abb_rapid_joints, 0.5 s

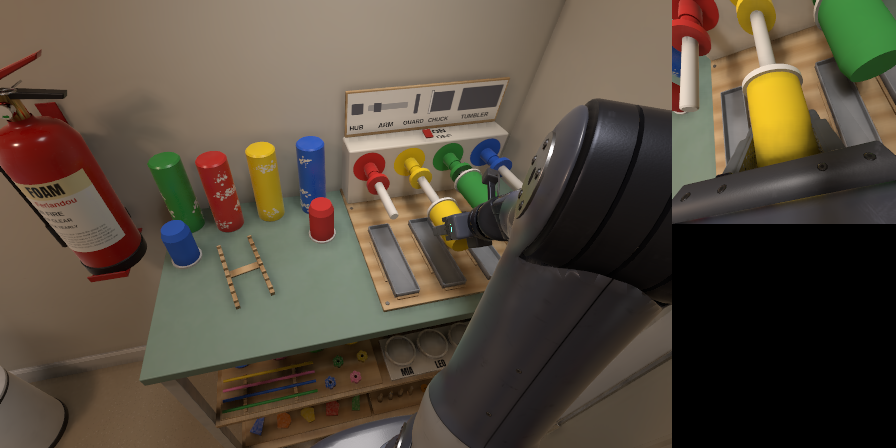R joints 40 19 107 51 32 -79, 469 -223 127, 65 -1 -76, 0 -100 1, 59. Torso joints 407. Base. Head -12 44. Camera 21 136 637, 70 -15 -69, -21 -98 0
MoveAbsJ [40.0,18.7,106.7,50.9,31.8,-79.3], vmax, fine, tool0;
g_MoveTo 59.3;
Set_torso [407.1];
Set_base [0.0,0.0,0.0];
Set_head [-12.1,44.0];

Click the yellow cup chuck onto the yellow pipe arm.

MoveAbsJ [36.7,21.8,102.4,48.5,30.6,-74.2], vmax, fine, tool0;
g_MoveTo 49.7;
